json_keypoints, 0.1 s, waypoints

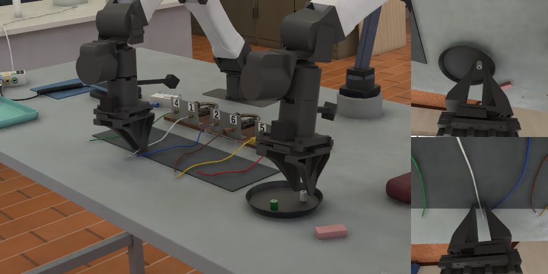R 467 -214 836, 7 4 -100, -15 99 3, 20. L 465 176 848, 19 1 -98, -5 100 0, 24. Camera 1302 758 1293, -68 -65 -33, -68 73 -4
{"right": {"points": [458.2, -219.0, 955.3, 469.7, -234.2, 835.1, 463.7, -194.7, 836.2]}, "left": {"points": [442.5, 175.3, 966.1, 464.3, 198.1, 848.3, 466.4, 154.4, 848.3]}}

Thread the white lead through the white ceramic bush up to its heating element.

{"right": {"points": [458.3, -219.3, 956.1, 469.0, -234.5, 835.9, 462.9, -194.9, 837.0]}, "left": {"points": [444.2, 174.9, 960.1, 464.5, 197.9, 842.1, 466.6, 154.2, 842.0]}}
